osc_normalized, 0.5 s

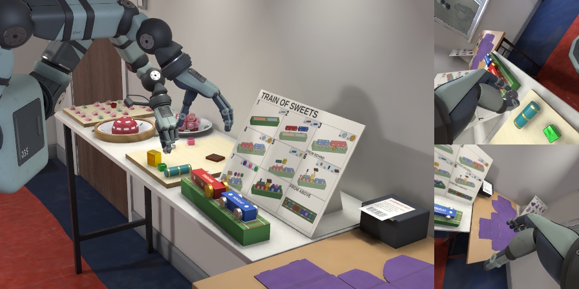R 550 -89 328, 0 0 -100, 100 0 0, 81, tips 13 -10 103, 18 89 104, 3 90 105, -11 90 102. L 374 344 117, 5 5 -100, -55 83 1, 14, tips 12 -21 105, 12 -57 106, 6 -37 57, -8 -35 51. Base. Camera 729 -1238 685, -12 94 -33, 99 13 1

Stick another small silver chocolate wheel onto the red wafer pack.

[-0.002, 0.000, 0.001, 0.000, 0.000, 0.000, -1.00, 0.000, 0.000, 0.000, 0.000, 0.000, 0.000, 0.000, 0.000, 0.000, 0.000, 0.000, 0.000, 0.411, -0.593, -0.106, 0.301, -0.464, 0.005, 1.00, 0.008, -0.016, -0.008, 0.001, 0.013, -0.006, 0.000, 0.000, 0.000, -0.006, -0.006, -0.013, 0.000, 0.000, 0.000]
